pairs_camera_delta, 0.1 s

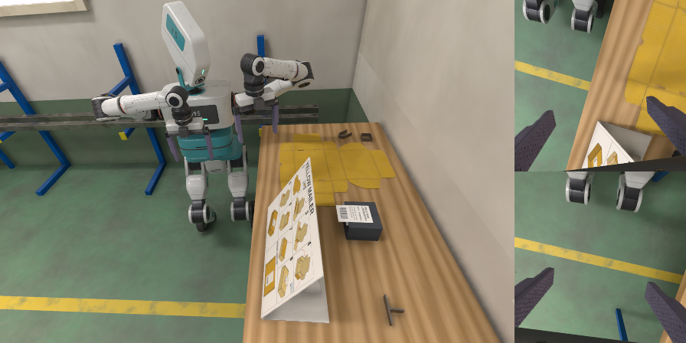R -255 -59 1073, 7 75 65, 100 -7 -3, 128. L 3 -141 1000, 7 75 65, 93 -29 24, 128. Base. Camera 820, -7 -75 -65

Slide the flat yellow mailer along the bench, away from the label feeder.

R: position x=+1 y=+0 z=+0 rotation rx=-0.1 ry=+0.0 rz=+0.0 | L: position x=+1 y=+0 z=+0 rotation rx=+0.0 ry=-0.1 rz=-0.1 | base forward=+0 left=+0 turn_left=+5.9
